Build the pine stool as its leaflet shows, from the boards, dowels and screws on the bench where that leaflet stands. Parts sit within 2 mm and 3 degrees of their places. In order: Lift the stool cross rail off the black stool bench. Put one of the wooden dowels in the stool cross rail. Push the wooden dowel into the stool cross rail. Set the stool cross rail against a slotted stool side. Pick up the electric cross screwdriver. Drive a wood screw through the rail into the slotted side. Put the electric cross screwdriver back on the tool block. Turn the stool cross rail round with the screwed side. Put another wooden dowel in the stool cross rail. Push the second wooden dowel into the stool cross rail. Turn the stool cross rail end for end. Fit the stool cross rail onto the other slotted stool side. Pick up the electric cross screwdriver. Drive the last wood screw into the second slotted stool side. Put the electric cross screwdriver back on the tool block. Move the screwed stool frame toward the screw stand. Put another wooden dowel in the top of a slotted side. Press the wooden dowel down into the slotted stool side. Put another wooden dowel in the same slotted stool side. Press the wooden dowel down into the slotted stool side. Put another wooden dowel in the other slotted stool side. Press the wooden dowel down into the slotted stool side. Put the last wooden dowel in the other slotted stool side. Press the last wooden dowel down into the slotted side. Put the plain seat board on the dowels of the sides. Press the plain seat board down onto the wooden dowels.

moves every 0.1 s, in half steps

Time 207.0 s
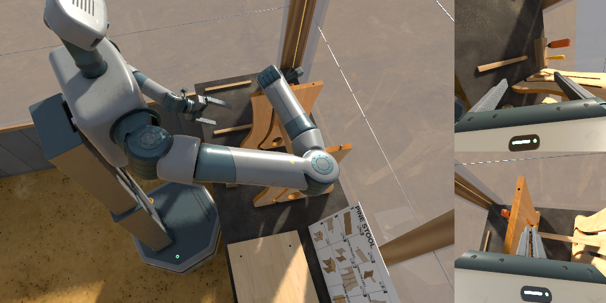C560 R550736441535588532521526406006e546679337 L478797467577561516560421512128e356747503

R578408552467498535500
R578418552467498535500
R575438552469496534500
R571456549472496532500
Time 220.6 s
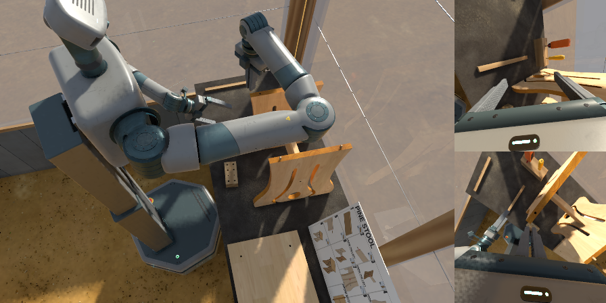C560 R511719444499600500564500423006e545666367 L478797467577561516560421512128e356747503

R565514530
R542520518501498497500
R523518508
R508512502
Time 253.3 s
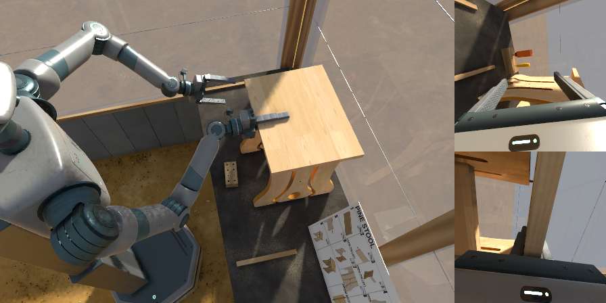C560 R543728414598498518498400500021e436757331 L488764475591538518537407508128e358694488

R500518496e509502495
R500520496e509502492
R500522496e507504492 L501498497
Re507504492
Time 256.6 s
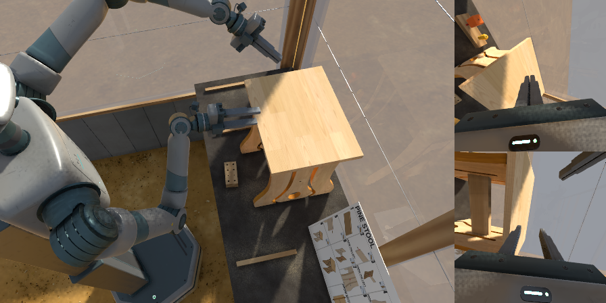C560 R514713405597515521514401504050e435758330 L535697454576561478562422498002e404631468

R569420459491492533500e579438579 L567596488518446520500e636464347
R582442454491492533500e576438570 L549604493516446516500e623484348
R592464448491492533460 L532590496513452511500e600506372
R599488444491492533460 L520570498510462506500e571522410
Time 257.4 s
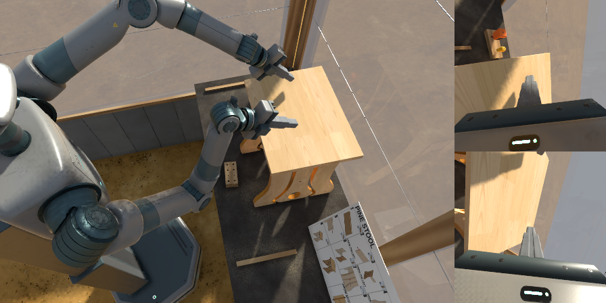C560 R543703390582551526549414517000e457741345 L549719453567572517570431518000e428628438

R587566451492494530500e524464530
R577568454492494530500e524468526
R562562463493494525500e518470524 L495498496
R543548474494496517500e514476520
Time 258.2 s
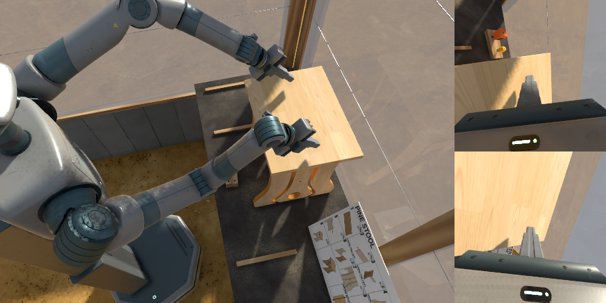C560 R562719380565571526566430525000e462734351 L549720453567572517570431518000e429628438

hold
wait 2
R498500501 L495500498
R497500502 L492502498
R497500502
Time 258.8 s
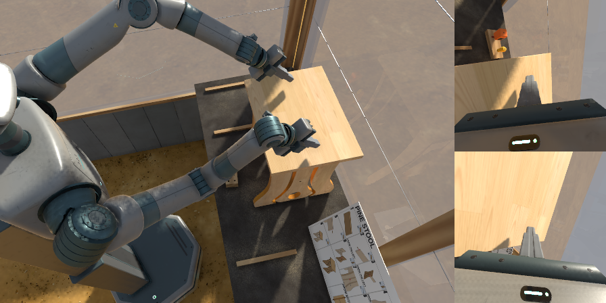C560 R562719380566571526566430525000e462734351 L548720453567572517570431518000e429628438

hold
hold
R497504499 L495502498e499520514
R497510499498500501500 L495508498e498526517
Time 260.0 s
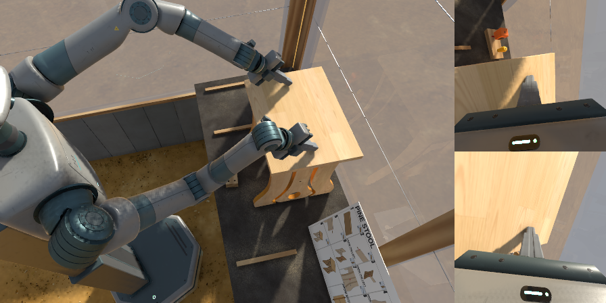C560 R562726380568569525565428525000e458738349 L548726453569570518568429517000e429635441

R505564502 L503558501e504558516
R505570502 L505566502e503560514
R507574501 L505572502e505562513
R508574502 L507578501e506562510
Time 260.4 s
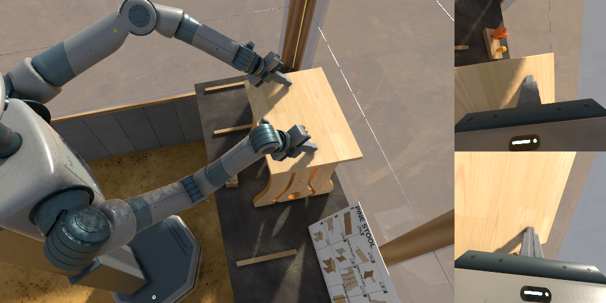C560 R562727380570567526562425524000e457739347 L548727453570569518567428517000e429640443

R508574502 L508580502e503558510
L508582502e503558510
Le505556509
hold
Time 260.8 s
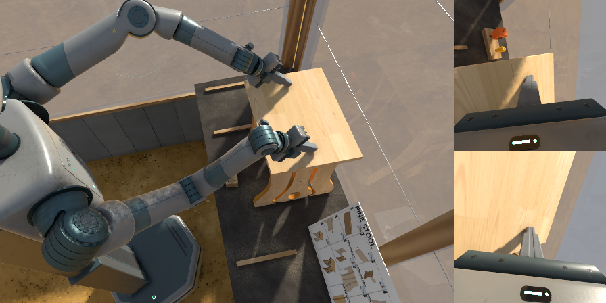C560 R562727380571566526561425524000e456740347 L548727453571568518566427517000e428643445

hold
hold
hold
R508568502 L508578502
R505562502494500517500 L507572501497500511500e504534502
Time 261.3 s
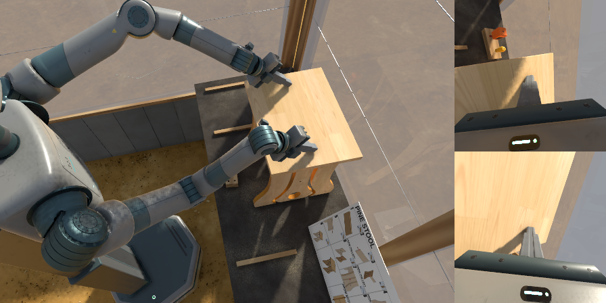C560 R562727380570566526561425524000e457740347 L548727453571568518566427517000e428644446

R505552502494500515500 L505564502499500510500e498530508
R503542501497500511500 L503552501499500507500e495528516
R500526500497500506500 L502538499498500505500e489524522
R497510499498500504500 L499522498498500505500e485522527
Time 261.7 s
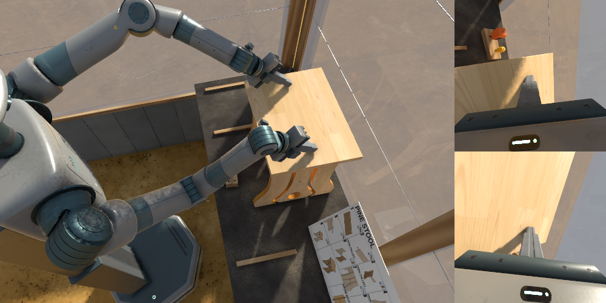C560 R562727380571565527561424524000e456741347 L548727453572567518565426517000e426644449

R492490498499500503500 L495504498499500503500e480516530
R484466495498500501500 L488486495e477510532
R469440490501500497500 L474466491502500499500e466506542
R452414481502500492500 L456448488501500497500e454508556
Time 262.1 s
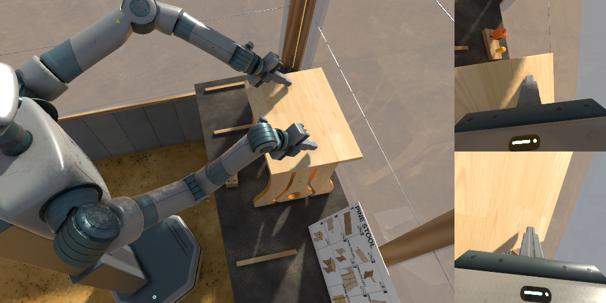C560 R561724380571566526561425524000e456740348 L548726453571568518566427517000e422645455

R434406473503500489500 L431436479501500493500e433508572
R423404470504500486500 L410438475501500490500e423526583
R416412469506500485500 L397448473502500487500e411544587
R416422469507500484540 L390456472504500486500e408568584
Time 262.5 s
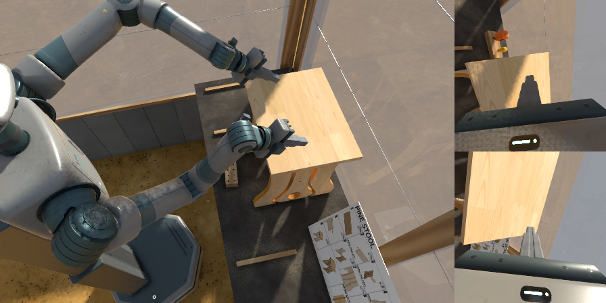C560 R548707375576559528554419522000e454739351 L533716449574564519562423516000e410647468

R419442470506500485540e476514498 L388462472504500486500e405590579
R426460471505500488540e476520486 L385464471504500486540e406602569
R440478474504500491540e475520480 L384468469504500486540e411612557
R454492480502500495540e478520485 L384478469502500487540e414618544
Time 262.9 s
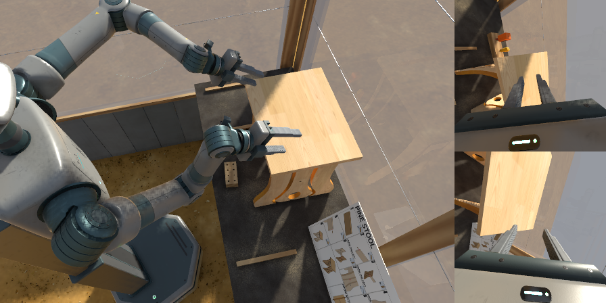C560 R537700371580553530549415519080e450742350 L514710444579558520556419514043e394661480

R473498488501500497520 L392488471503500489540e426618528
L407496477502500492540e436608518
L429502480502500495517e452588509
L451506486e469564502
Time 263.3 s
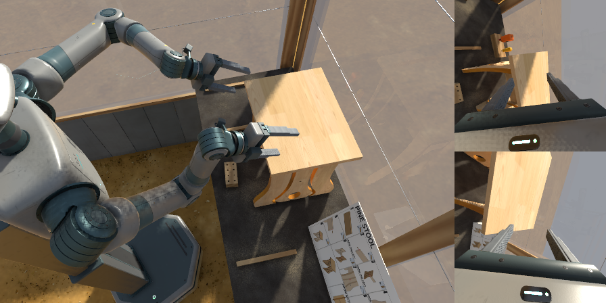C560 R534700371580552530548415519090e448743349 L501709441581555520553416514090e383678484

L471504489
R500500496 L484502493502500499500
L494500494
hold
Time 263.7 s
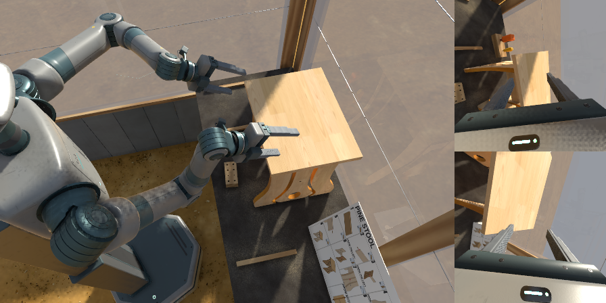C560 R535700371580552530548415519090e448743349 L497709441582554521552416513090e381682484

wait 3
R500500496 L500500496
L502500496
hold
R500500496
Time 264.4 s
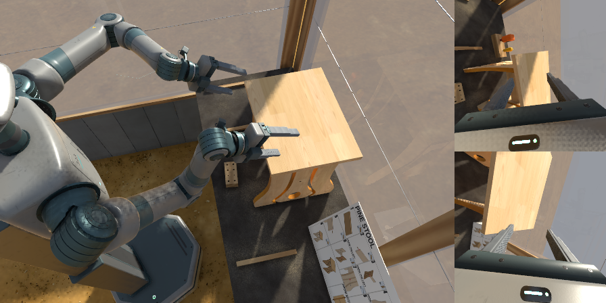C560 R535701370580552530548415519090e448743349 L498710440582554521552416513090e381683484

hold
hold
hold
hold
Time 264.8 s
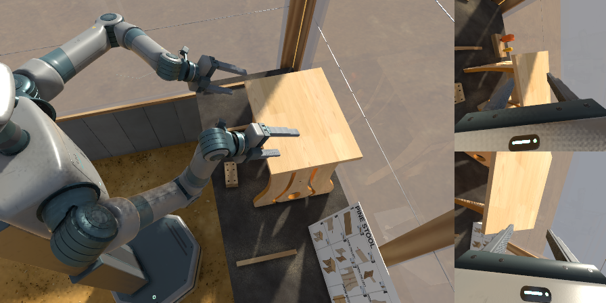C560 R535701370580552530548415519090e448743349 L498710440582554521552416513090e381683484

hold
hold
hold
hold
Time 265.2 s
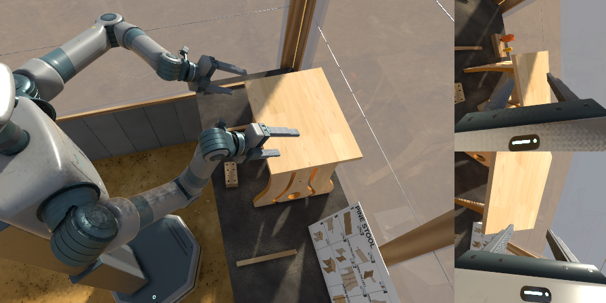C560 R535701370580552530548415519090e448743349 L498710440582554521552416513090e381683484

done
